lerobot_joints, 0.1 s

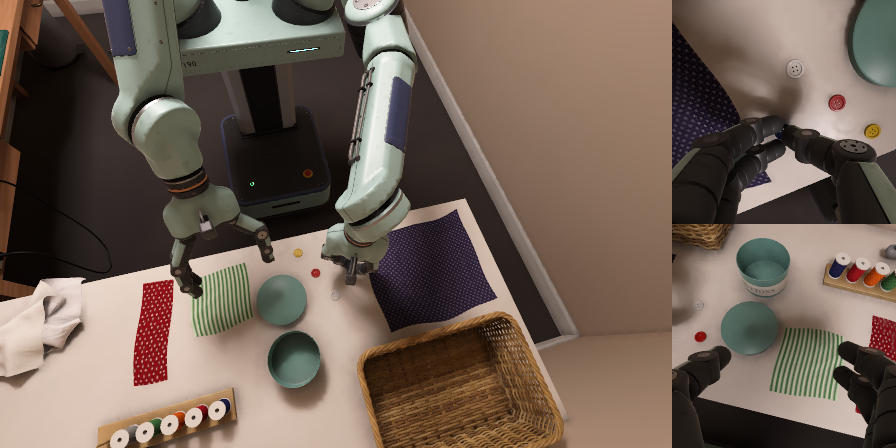R joints -39 56 -50 93 50 24 34, 778 -140 114, 52 6 -85, 18 -98 4, 117, tips 0 -71 177, 15 69 178, -15 69 178. L joints 1 82 45 30 147 -101 -57, 800 94 38, 1 -2 -100, -38 -92 1, 0, tips 0 9 176, 15 -10 177, -15 -9 178. Torso joints 542. Camera 962 -22 691, -36 16 -92, 26 96 7
{"right_j1.pos": -39.3, "right_j2.pos": 56.1, "right_j3.pos": -49.7, "right_j4.pos": 92.7, "right_j5.pos": 50.4, "right_j6.pos": 24.4, "right_j7.pos": 34.0, "right_grip.pos": 77, "right_thumb_x.pos": 0.0, "right_thumb_y.pos": -70.7, "right_thumb_z.pos": 176.7, "right_index_x.pos": 15.2, "right_index_y.pos": 69.1, "right_index_z.pos": 178.1, "right_middle_x.pos": -15.2, "right_middle_y.pos": 68.9, "right_middle_z.pos": 178.3, "left_j1.pos": 0.5, "left_j2.pos": 82.0, "left_j3.pos": 45.2, "left_j4.pos": 30.3, "left_j5.pos": 146.9, "left_j6.pos": -100.7, "left_j7.pos": -57.3, "left_grip.pos": 0, "left_thumb_x.pos": 0.0, "left_thumb_y.pos": 8.6, "left_thumb_z.pos": 175.6, "left_index_x.pos": 15.2, "left_index_y.pos": -9.8, "left_index_z.pos": 177.4, "left_middle_x.pos": -15.2, "left_middle_y.pos": -9.2, "left_middle_z.pos": 177.7, "t1.pos": 542.3}

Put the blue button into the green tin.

{"right_j1.pos": -39.2, "right_j2.pos": 56.2, "right_j3.pos": -49.7, "right_j4.pos": 92.6, "right_j5.pos": 50.3, "right_j6.pos": 24.5, "right_j7.pos": 34.0, "right_grip.pos": 77, "right_thumb_x.pos": 0.0, "right_thumb_y.pos": -70.8, "right_thumb_z.pos": 176.7, "right_index_x.pos": 15.2, "right_index_y.pos": 69.5, "right_index_z.pos": 178.1, "right_middle_x.pos": -15.2, "right_middle_y.pos": 69.2, "right_middle_z.pos": 178.3, "left_j1.pos": 0.8, "left_j2.pos": 81.6, "left_j3.pos": 50.1, "left_j4.pos": 30.7, "left_j5.pos": 143.0, "left_j6.pos": -101.4, "left_j7.pos": -56.1, "left_grip.pos": 0, "left_thumb_x.pos": 0.0, "left_thumb_y.pos": 6.2, "left_thumb_z.pos": 174.5, "left_index_x.pos": 15.2, "left_index_y.pos": -7.9, "left_index_z.pos": 176.5, "left_middle_x.pos": -15.2, "left_middle_y.pos": -6.3, "left_middle_z.pos": 176.2, "t1.pos": 542.0}
